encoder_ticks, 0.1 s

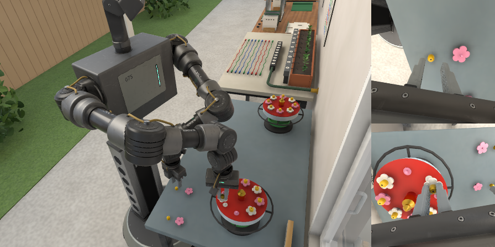R joints 95 5 -114 82 -67 9 48, 549 -68 994, -1 1 -100, -87 -49 0, 14. L joints 73 -17 -120 100 -68 -20 113, 281 -54 850, 0 0 -100, 100 -8 0, 31. Torso joints 854. Base. Camera 884 -545 1805, -56 55 -62, 75 65 -10
3132,2109,755,2981,1281,2148,2592,14,2882,1857,686,3191,1271,1821,3331,31,854,0,0,2048

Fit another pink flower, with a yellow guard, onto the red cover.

3128,2092,736,2947,1295,2154,2585,0,2870,1848,672,3175,1283,1814,3326,31,855,0,0,2048
